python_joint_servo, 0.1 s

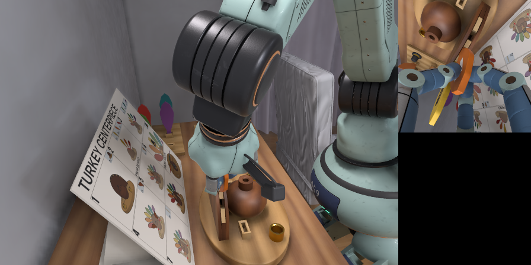R joints -41 20 91 -26 86 50, 365 202 208, -6 -51 -86, 100 -2 -6, 3, tips 0 -12 146, 5 5 144, -6 5 144. Torso joints 202. Base. Camera 427 559 481, -7 -88 -47, -99 11 -6
arm.servo_j([-0.716, 0.355, 1.583, -0.462, 1.508, 0.870])
arm.gripper.move(0.003)
arm.move_thumb(0.000, -0.012, 0.146)
arm.move_index(0.005, 0.005, 0.144)
arm.move_middle(-0.006, 0.005, 0.144)
torso.move(0.202)
base.move(0.000, 0.000, 0.000)

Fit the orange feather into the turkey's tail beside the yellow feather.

arm.gripper.move(0.000)
arm.move_thumb(0.000, -0.004, 0.142)
arm.move_index(-0.001, -0.001, 0.139)
arm.move_middle(0.000, 0.000, 0.140)
